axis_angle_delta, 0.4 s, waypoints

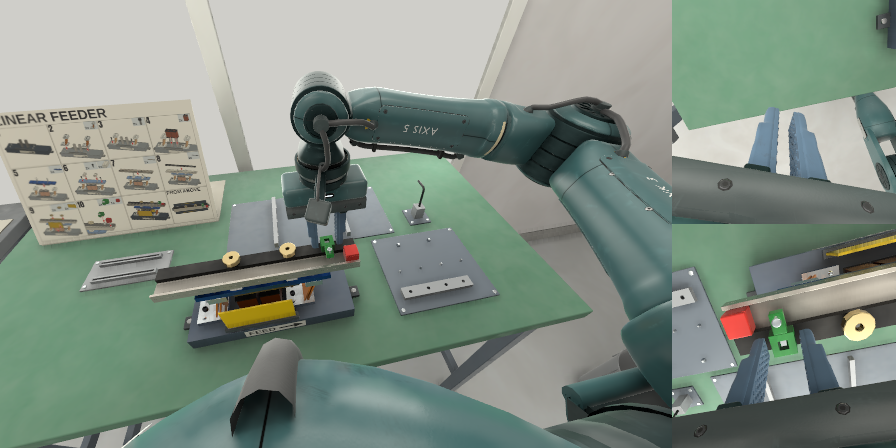R 393 -56 171, 0 -1 -100, -1 100 -1, 30. L 331 412 235, 0 0 -100, -43 -90 0, 11. Base. Head -11 45. Camera 109 -16 489, 69 -14 -71, -19 -98 0

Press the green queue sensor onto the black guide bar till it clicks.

right position: -0.6 -3.2 3.6; rotation: 0.01 0.01 -1.00 14.0
left position: 0.0 0.0 0.0
base: 0.0 0.0 0.0
